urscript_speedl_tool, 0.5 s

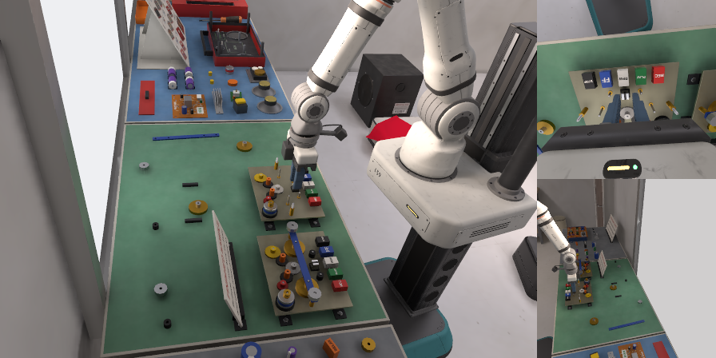R 140 672 827, 1 100 0, 20 0 -98, 21. Base. Camera 730, 7 63 77, 99 -10 0

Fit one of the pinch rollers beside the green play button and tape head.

speedl(in_tool([-0.111, 0.112, -0.131, 0.00, 0.00, 0.00]), a=5)
rq_move(189)
set_base([0.000, 0.000, 0.000])
